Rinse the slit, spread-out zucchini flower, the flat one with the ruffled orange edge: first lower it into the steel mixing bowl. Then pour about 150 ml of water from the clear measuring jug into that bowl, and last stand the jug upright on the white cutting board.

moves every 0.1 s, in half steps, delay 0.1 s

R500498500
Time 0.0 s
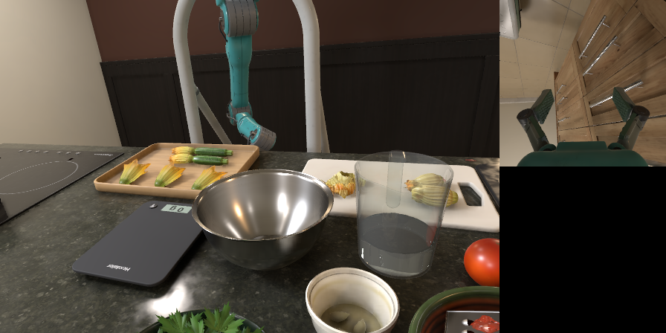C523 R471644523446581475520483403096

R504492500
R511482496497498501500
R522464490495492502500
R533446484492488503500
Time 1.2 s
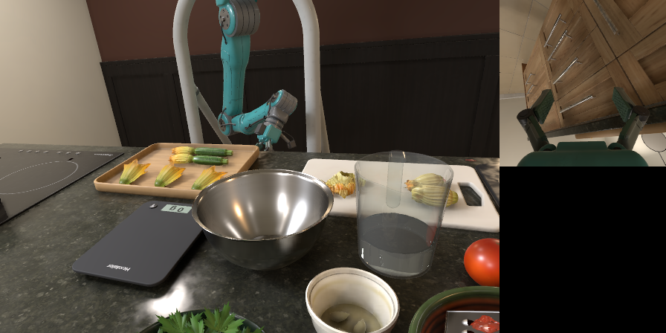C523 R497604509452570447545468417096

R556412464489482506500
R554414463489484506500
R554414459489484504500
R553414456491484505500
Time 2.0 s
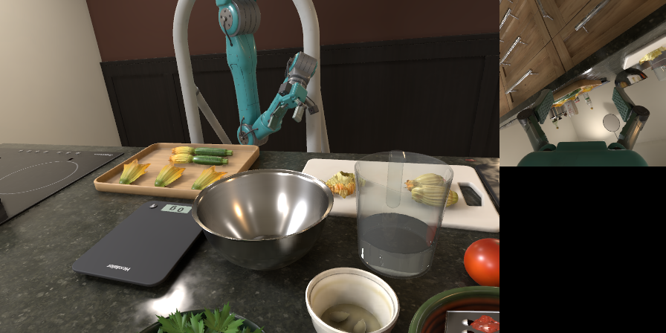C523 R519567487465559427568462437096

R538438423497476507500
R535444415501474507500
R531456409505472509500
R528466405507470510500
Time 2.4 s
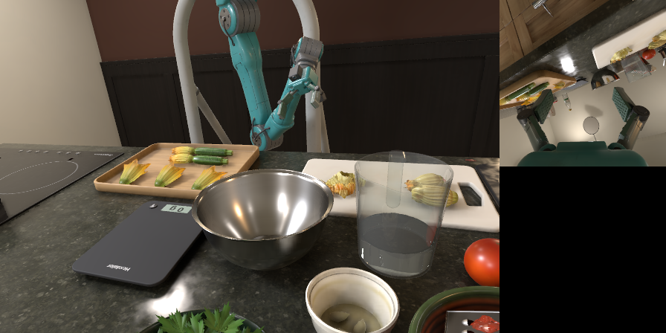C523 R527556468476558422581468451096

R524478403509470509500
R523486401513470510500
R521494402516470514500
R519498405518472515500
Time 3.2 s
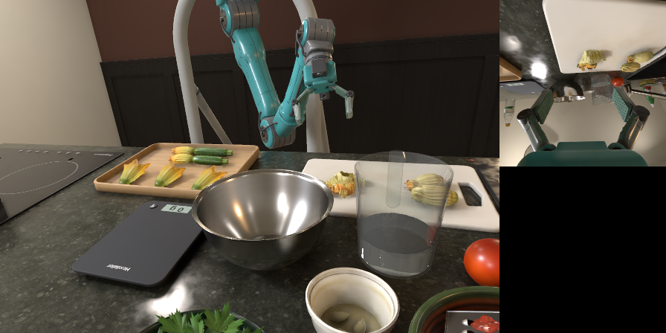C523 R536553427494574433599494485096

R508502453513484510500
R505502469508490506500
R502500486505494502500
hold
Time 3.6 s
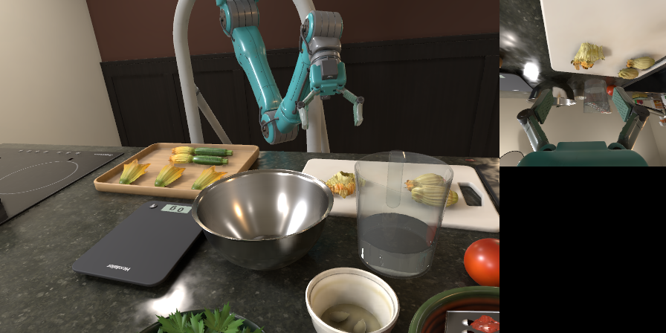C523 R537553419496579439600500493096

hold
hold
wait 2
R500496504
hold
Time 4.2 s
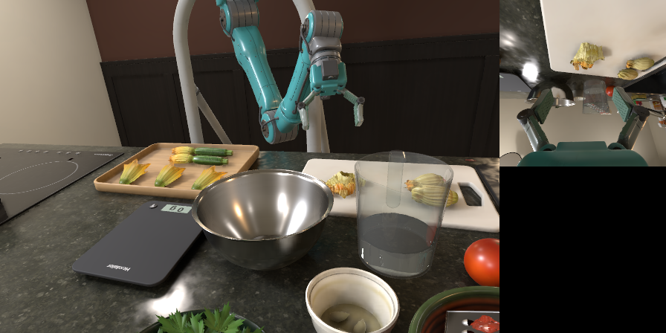C523 R537553419496579439600500494096

R498496504
hold
hold
R501506498502500501500
R503516493504500500500
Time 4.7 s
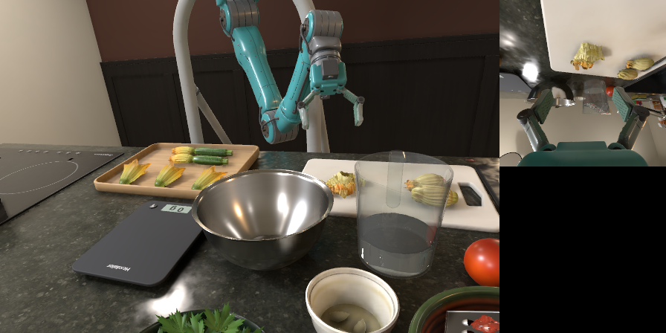C523 R537554419496580440600500494096

R507532485507498499500
R509548480512498499500
R511558476513498500500
R510560474512498499500
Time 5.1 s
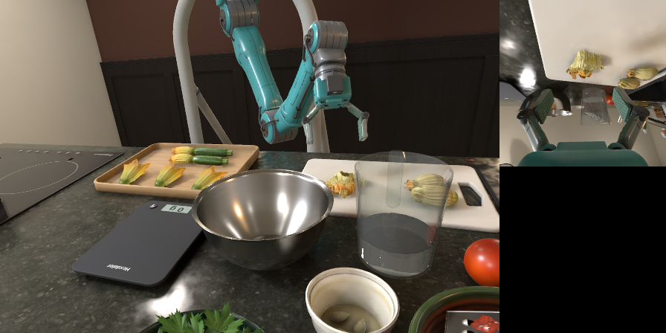C523 R539564414497584446600500495096

R505556474509498500500
R503548475504500500500
R500538480
R500528485
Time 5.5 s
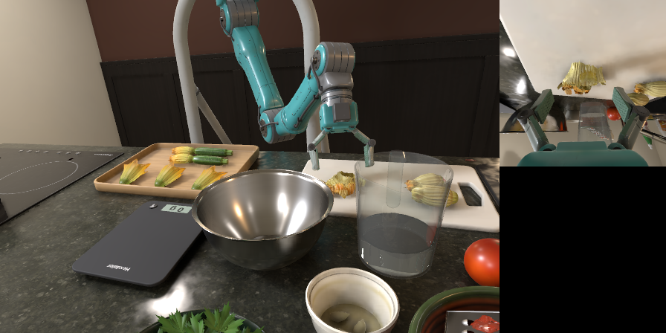C523 R540575408497587450600501495096

R498518490
R498508495500500500464
R498498499
R499490502
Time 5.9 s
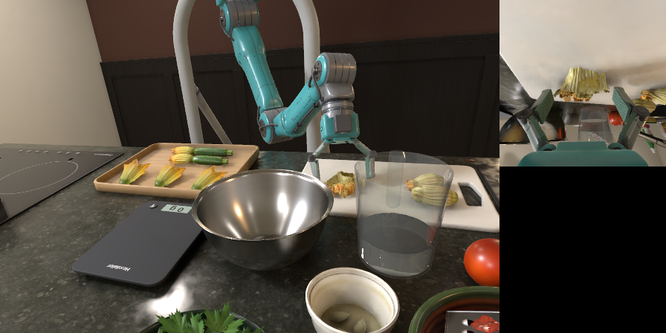C523 R540578407497587450600501495096

R501490503
hold
hold
hold
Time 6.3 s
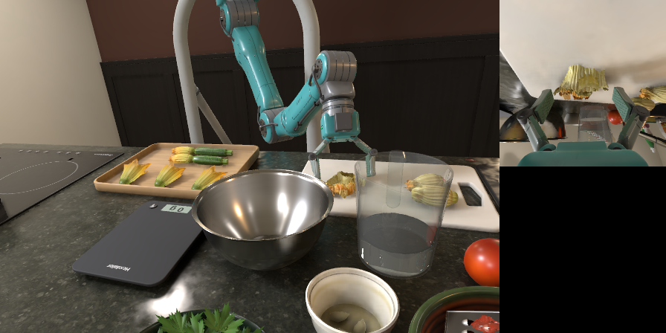C523 R540578407497587450600501495096

hold
R499496502500500500460
R499496502500500500490
R499498502500500500490
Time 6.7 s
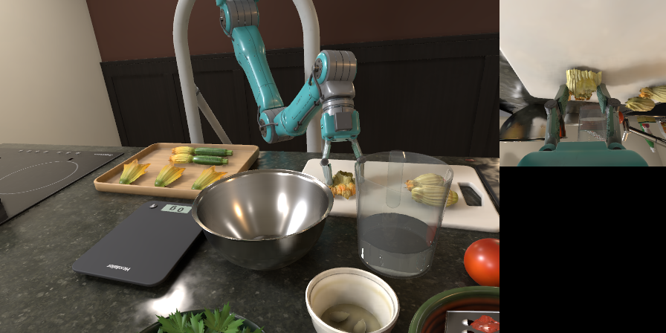C523 R540577407497587450600501495047

R499498502500500500490
R498498504498500499490
R498498504498498499490
R499498502500500500490
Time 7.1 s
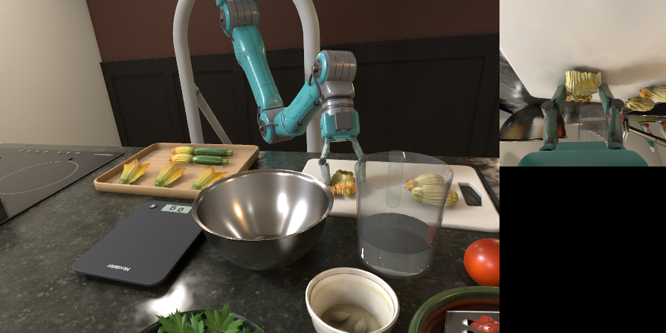C523 R540577407497586449600500496056

R499498502500500500490
R499498502500500500490
R499498502500500500490
R499498502500500500490
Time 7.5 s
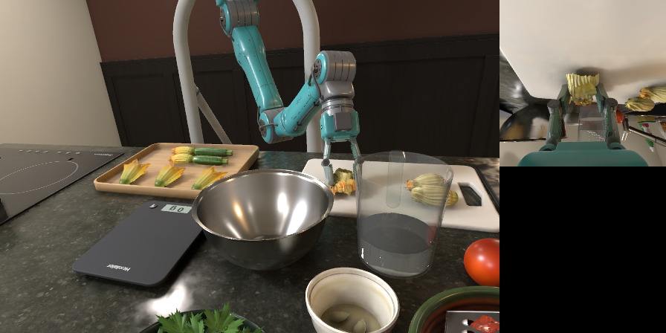C523 R540577407497586450600500495034

R499498502500500500490
R499498502500500500490
R499496502500500500490
R499496502500500500490
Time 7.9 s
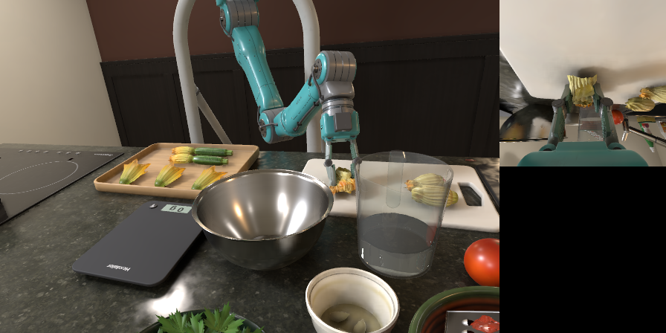C523 R540577407497586450600501495021

R499498502500500500493
hold
hold
hold
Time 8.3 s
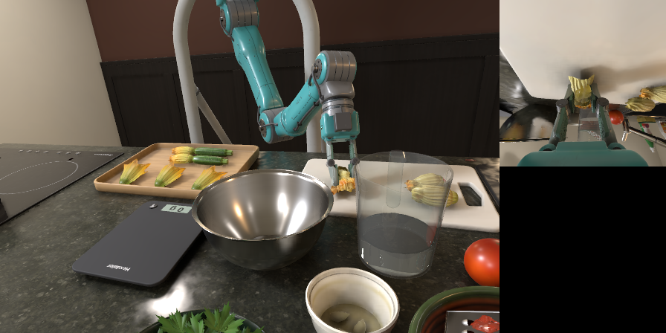C523 R540577406497587450600501495019

hold
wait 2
R499486502
R497472501
R495452498
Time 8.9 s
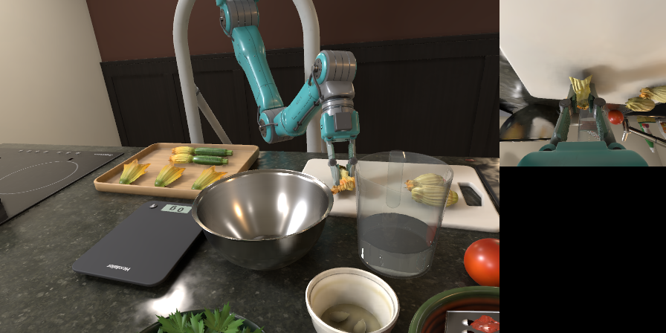C523 R540576406497587450600501495015

R492434494
R485420489
R476416480
R464420468
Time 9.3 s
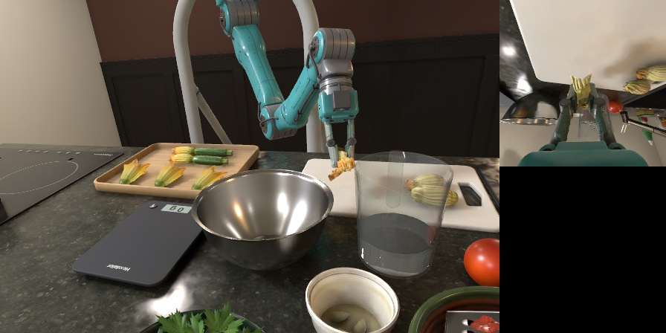C523 R538562404497586450600501495015

R454430457500502500500
R443448447500504500500
R434464441500506500500
R430478437498508499500
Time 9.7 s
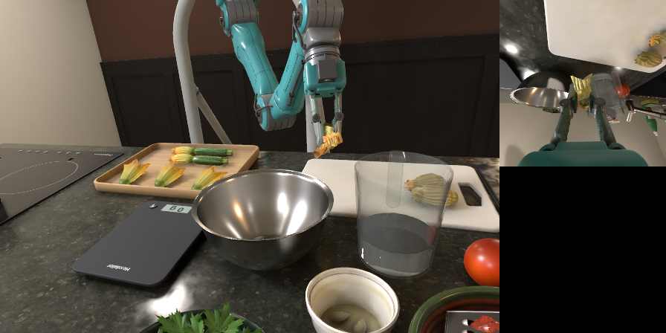C523 R527549394496587450600501493015

R427490434498510499500
R424496430498512499500
R426498431498512499500
R433498439498510499500
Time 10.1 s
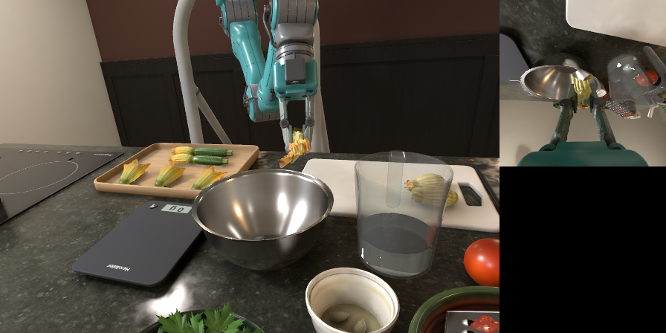C523 R511547378493587451599500486015

R444498448497510501500
R459496464
R474496479500504500500
R486498492500502500500
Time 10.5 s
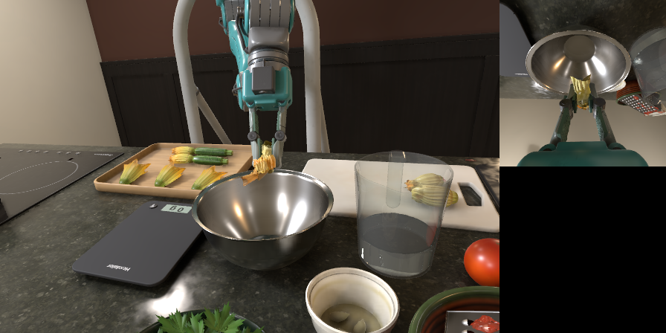C523 R500547368490587451598500480015

hold
hold
hold
hold
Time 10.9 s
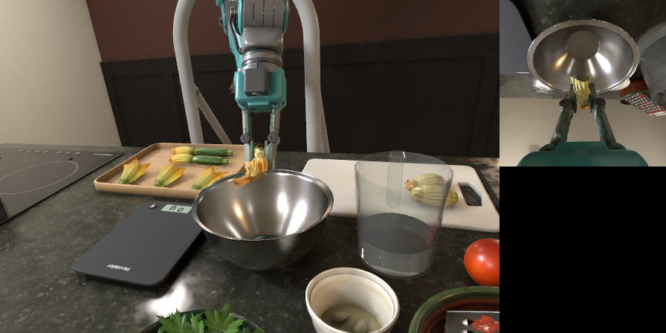C523 R499547367490587451598500479015

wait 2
R502496501
hold
R501496503
hold
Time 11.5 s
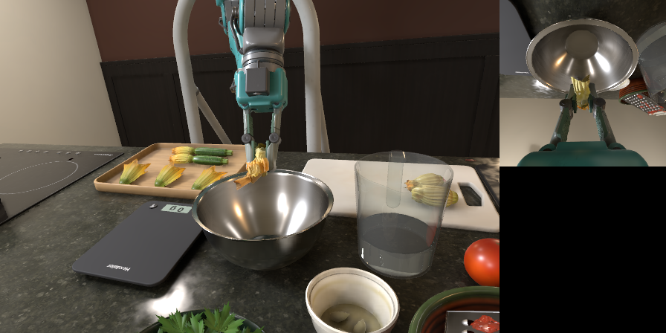C523 R499547367490587451598500479015

R499498502
R499506502
R498518499
R497536492504500500500
R497550488507500499500
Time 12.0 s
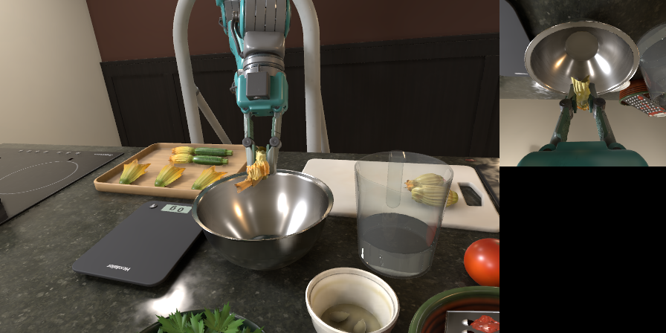C523 R499551366490587452598500479015

R497562488505500498500
R496568489505500498500
R497566492
R498556495503500499500
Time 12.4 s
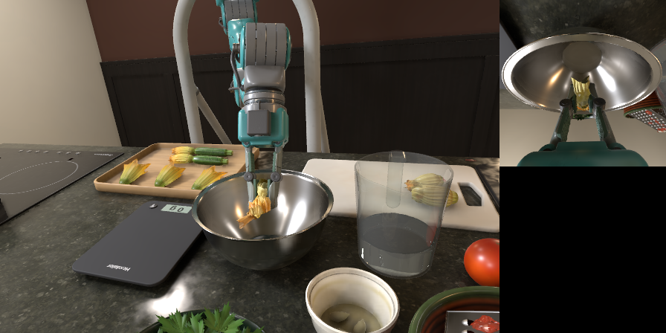C523 R498565363490589456598500479015

R498546499
R499532502
R499522502
R499510502498500499540
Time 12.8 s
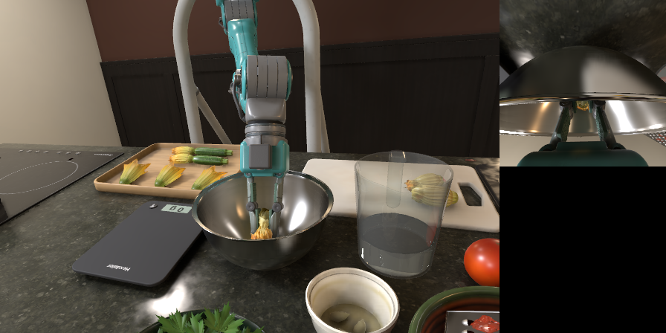C523 R498575362491590457598500479015

R498502504500500500540
R498498504500500500540
R501496503500500500540
R501498503500500500540
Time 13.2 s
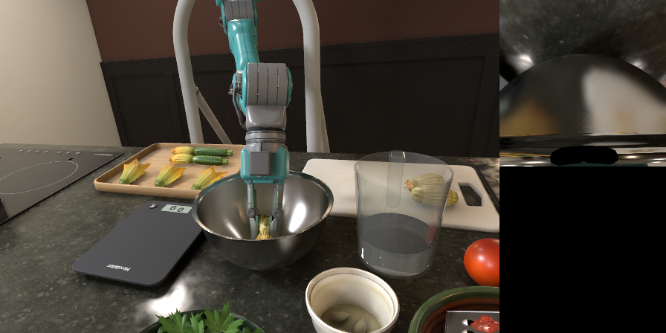C523 R498576362491590457598500479017

R499496502500500500537
R499496502
hold
hold
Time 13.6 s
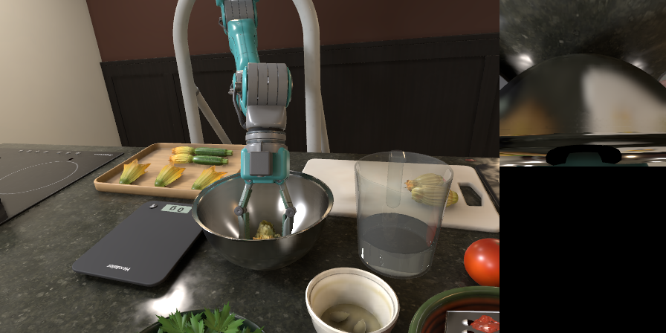C523 R498577362491590457598500479059

hold
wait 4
R497496503
hold
hold
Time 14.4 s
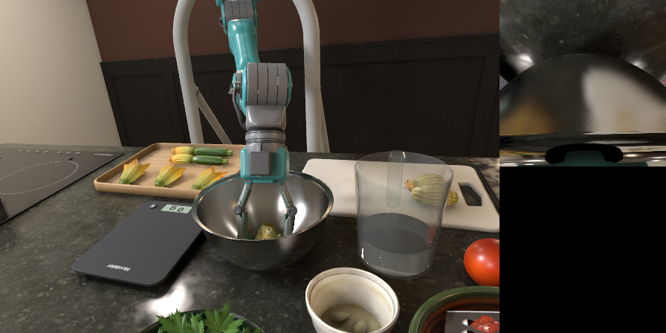C523 R498576362491590457598500479059

hold
R500488504
R500476504
R503460508500504496500
R505448509500508491500
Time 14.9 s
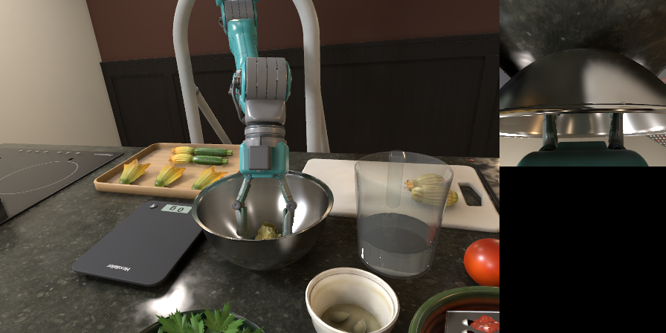C523 R498572363491590457598499478059

R507442510499516482500
R511444509501522474500
R516448509502528466500
R517452510504534462500
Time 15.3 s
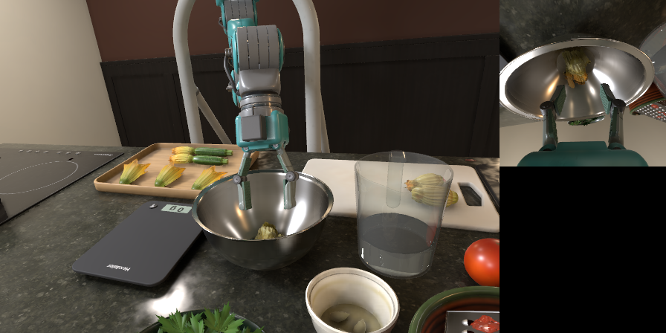C523 R501561365501591458591481463059

R519456511506536459500
R523458513508534459500
R526466516509534460500
R531472519512534459500
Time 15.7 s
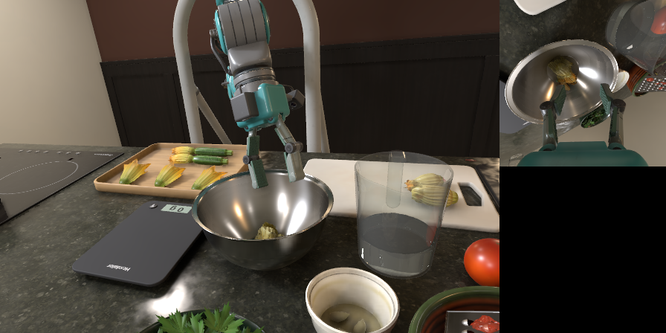C523 R506552367518590460568459439059

R533480524515534458500
R536482527516534461500
R540486529517534462500
R541486530520532461484
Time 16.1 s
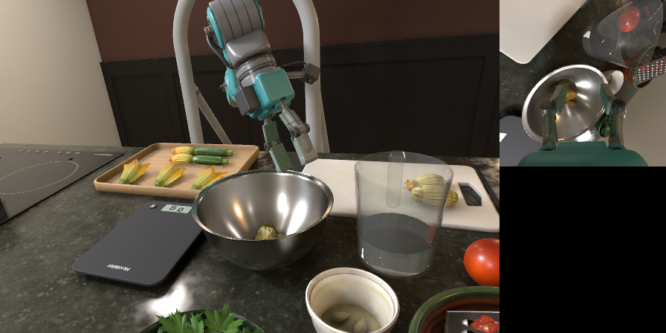C523 R514549372534586463536452420059

R540488529522530462500
R539488526524530462474
R540490527526530461500
R541498525528530462500
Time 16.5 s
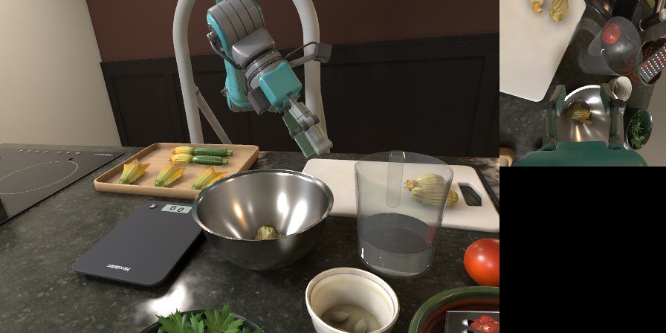C523 R523547378551580468502462408059

R542502524529528465500
R545506521531526466500
R549514518530524468500
R552520515526520472500
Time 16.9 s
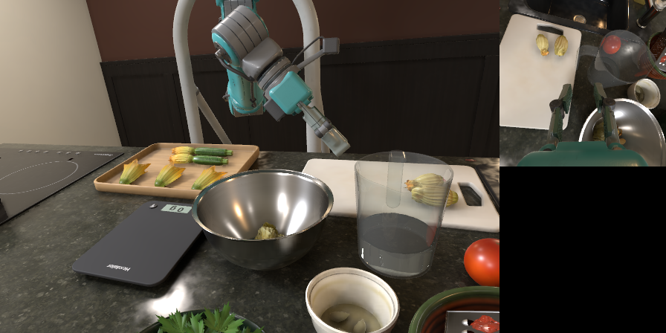C523 R533549381564572473476486404034

R551522508518514480500
R547524499513508486500
R534520493508504493500
R519514493
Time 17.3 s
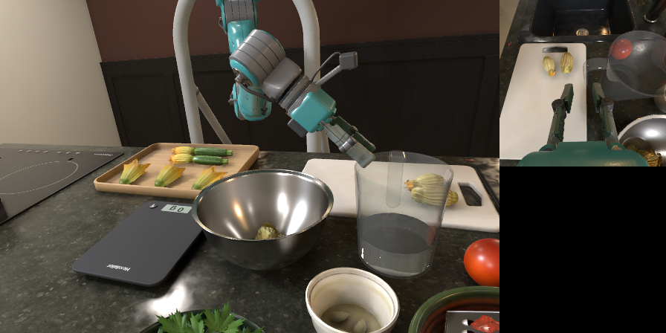C523 R543555381570567476468500405033

R508506497
hold
R499496502
hold
hold
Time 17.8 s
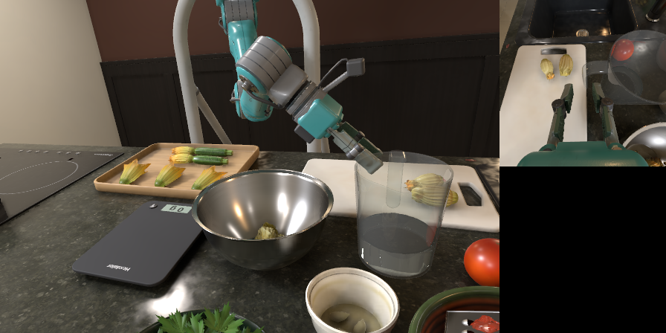C523 R544556380570567476468500405033

R504500502
R507504499
R515512496
R520516494
R527522493
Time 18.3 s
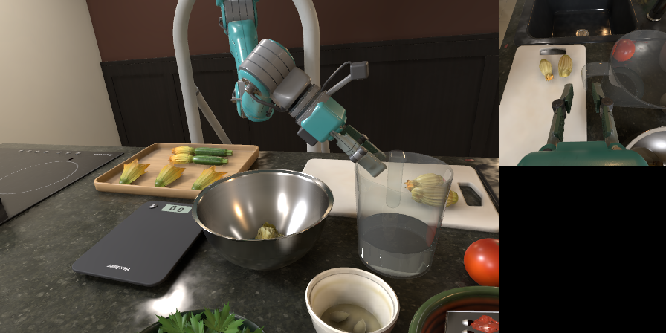C523 R547558379570567476468500405033

R528524491
R526522492
R523518493
R517514497
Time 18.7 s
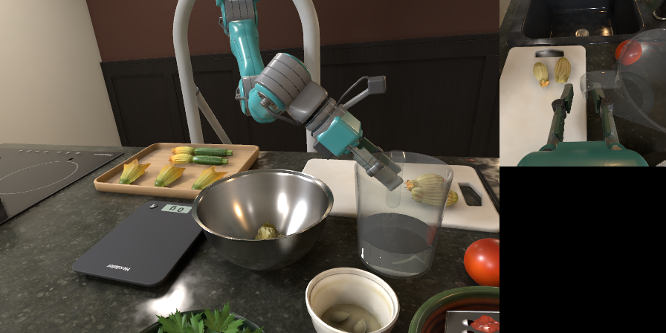C523 R553564377570567476468500405033

R510508498500500500488
R503502499
R498498499498502499481
R496496498
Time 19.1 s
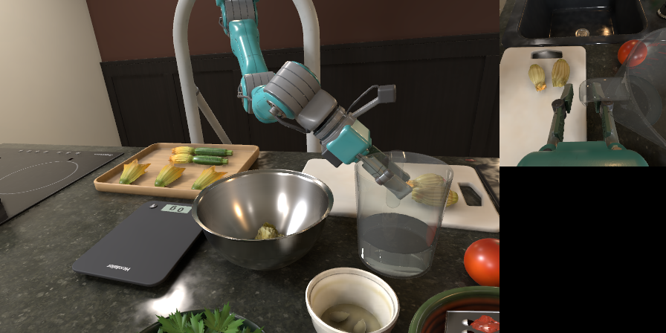C523 R555566376570567476468500405033

R498496499500500500500
hold
hold
R499496502500500500486
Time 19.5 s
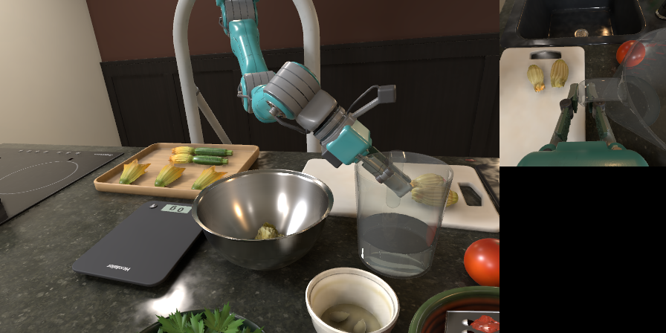C523 R555566375570567476468500405014

hold
hold
hold
hold
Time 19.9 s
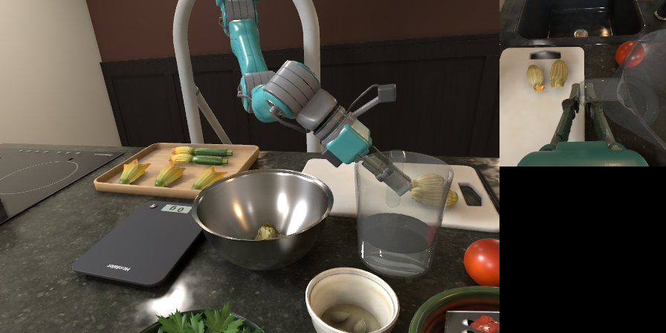C523 R555566375570567475468499405009

hold
R500488504503502499500
R502476505
R506454507501506498500
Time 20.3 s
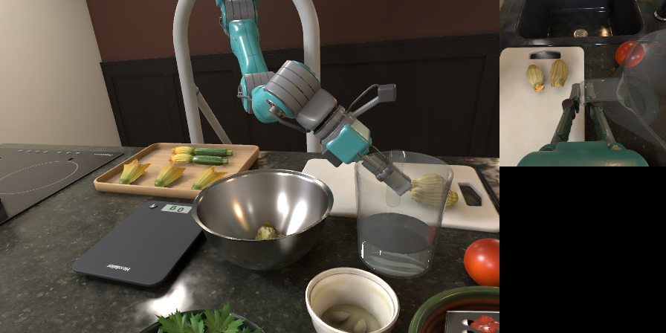C523 R555565376570567475467500406009

R508436510498510499500
R509426513498516499500
R511428514501520498500
R511438514504526495500
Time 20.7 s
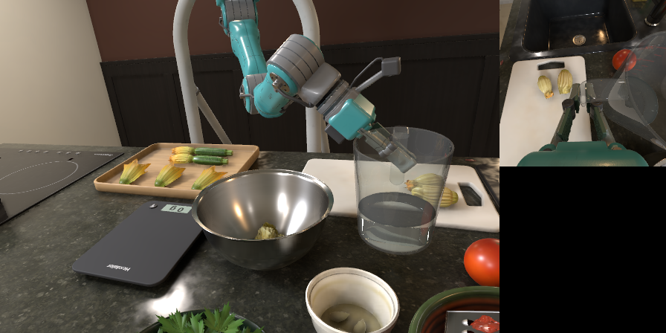C523 R557552377568567470457502410008

R509448513505530494500
R508454512507532494500
R506456511508534493500
R504460511509534491500
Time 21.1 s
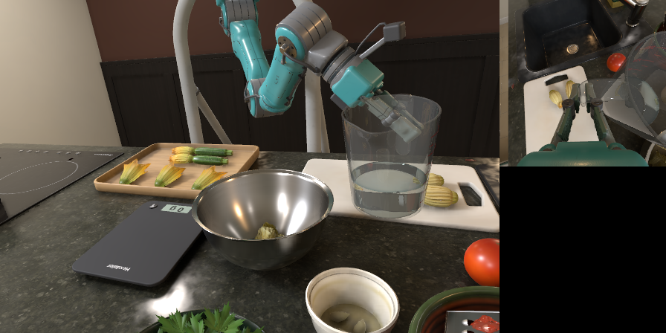C523 R559542380563566459438511423008

R498464508507532490500
R492468507508530488500
R488472508509530484500
R484474506510528483500
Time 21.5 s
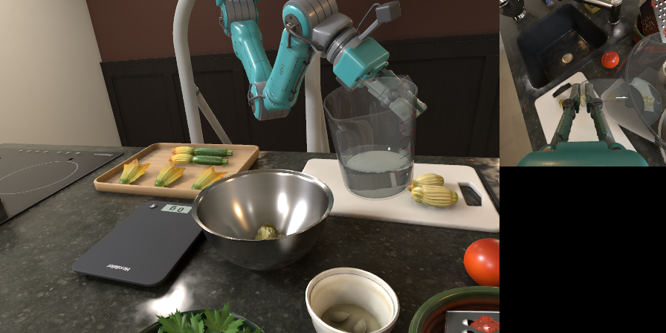C523 R558536381557564449422523442008

R485474504510528483500
R487476505509526484500
R489480506508522488500
R489486504503514493500
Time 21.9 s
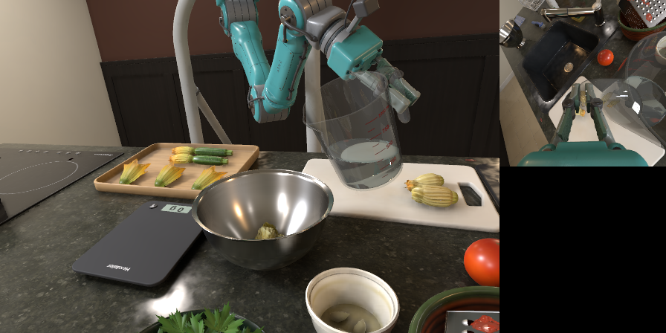C523 R556532382555561443416539462008

R494488504502508496500
R496492505501504498500
R498494504499502502500
hold
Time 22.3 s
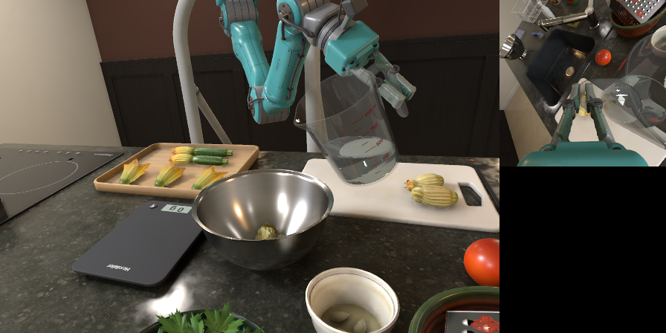C523 R555531382554560441416543467008

R498494504
hold
hold
R493490501502500496500
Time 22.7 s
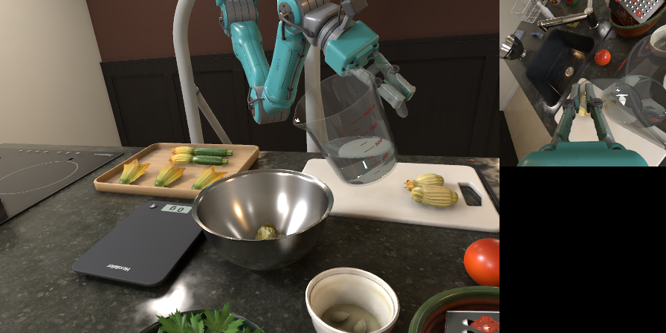C523 R555531382553561441416543468008

R487484499502500490500
R477478494506500481500
R467474491510500474500
R457470487511500470500
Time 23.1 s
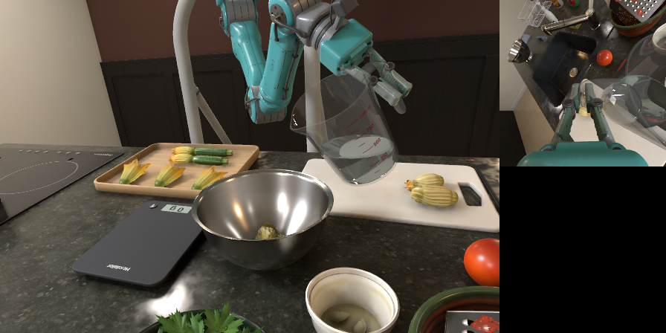C523 R551528380560556444421554470008

R454468486512500468500
R456470486513500466500
R459472488512500468500
R465474491511500472500
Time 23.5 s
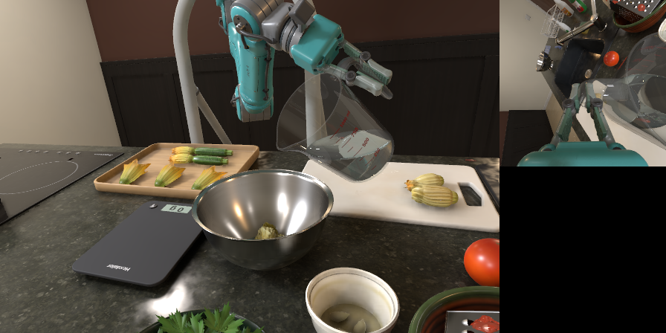C523 R542523377574544449439575476008

R470476493509500476500
R477480494507500479500
R482484496506500483500
R484486497504502486500
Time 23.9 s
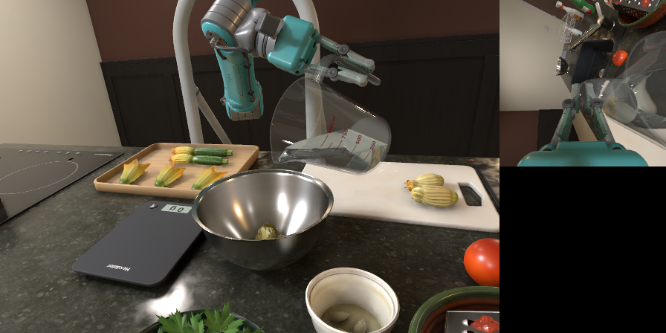C523 R536519375581533452454587482008

R486488498504502491500
R489488499504500491500
R491488500502500492500
R491488500502500492500
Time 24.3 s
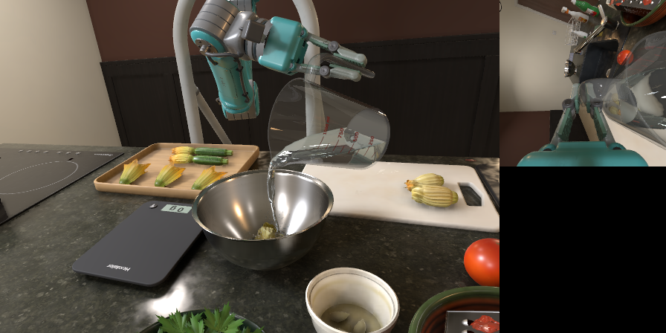C523 R534517374584527453462591485008

R491488500502500495500
R491490500502500495500
R492490498502500495500
R494490499502500495500
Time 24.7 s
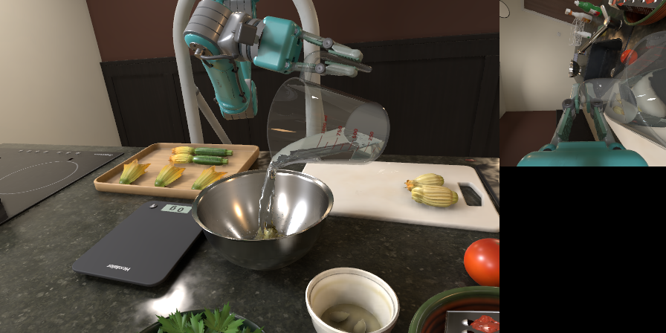C523 R532516373585524453467594487008

R495490502502500496500
hold
hold
hold
